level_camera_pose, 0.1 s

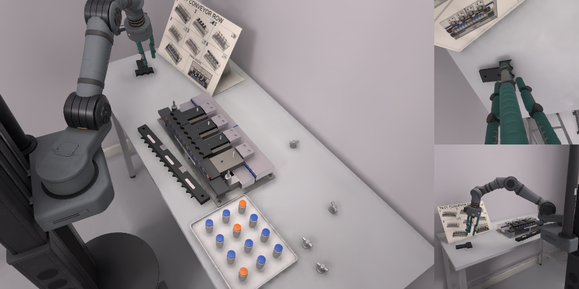R -291 834 1231, 2 97 25, 76 15 -63, 40. Base. Camera 1746, 1 75 66, 100 -1 0
R427708558502597525576515437040 B500500500

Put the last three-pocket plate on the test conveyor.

R422713569502596528580515441040
